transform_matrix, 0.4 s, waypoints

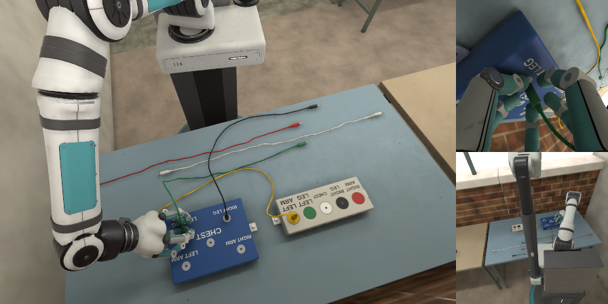R 621 -69 888, -17 59 -79, -14 78 61, 29, tips 0 -20 145, 23 -8 146, 14 19 147, -14 19 146, -23 -8 146. Base. Camera 731 75 1522, -46 0 -89, 9 99 -5
matrix: -0.976 -0.141 -0.167 0.621 -0.213 0.778 0.590 -0.069 0.046 0.612 -0.790 0.888; gripper: 0.029; thumb: 0.000 -0.020 0.145; index: 0.023 -0.008 0.146; middle: 0.014 0.019 0.147; ring: -0.014 0.019 0.146; little: -0.023 -0.008 0.146
base: 0.000 0.000 0.000

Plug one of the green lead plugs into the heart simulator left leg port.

matrix: -0.977 -0.158 -0.142 0.621 -0.208 0.844 0.494 -0.069 0.041 0.513 -0.858 0.891; gripper: 0.035; thumb: 0.000 -0.029 0.148; index: 0.024 -0.007 0.146; middle: 0.015 0.020 0.146; ring: -0.014 0.020 0.146; little: -0.022 -0.007 0.146
